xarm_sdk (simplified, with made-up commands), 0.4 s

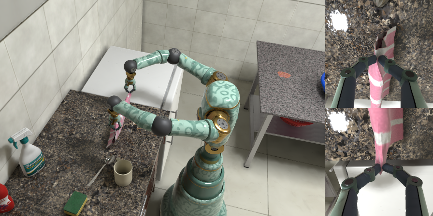R 495 -127 140, 0 0 -100, 100 -6 0, 0, tips 0 -2 95, 0 9 95. L 511 152 141, 0 0 -100, 100 -5 0, 0, tips 0 4 97, 0 -6 97. Camera 244 1112 1272, 4 -71 -70, -99 -13 8
right.set_servo_cartesian([494.8, -126.6, 139.8, -180.0, -0.1, 86.8])
right.set_gripper_position(0)
right.move_thumb(0.0, -1.7, 95.1)
right.move_index(0.0, 9.2, 95.3)
left.set_servo_cartesian([511.5, 152.2, 141.4, 179.9, -0.2, 87.1])
left.set_gripper_position(0)
left.move_thumb(0.0, 4.5, 96.5)
left.move_index(0.0, -6.0, 96.8)

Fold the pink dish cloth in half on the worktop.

right.set_servo_cartesian([443.2, -124.3, 99.0, -179.9, -0.1, 86.8])
right.move_thumb(0.0, 5.8, 91.2)
right.move_index(0.0, -2.4, 90.1)
left.set_servo_cartesian([459.2, 155.1, 100.5, 180.0, -0.2, 87.3])
left.move_thumb(0.0, -7.2, 90.6)
left.move_index(0.0, 10.2, 88.0)
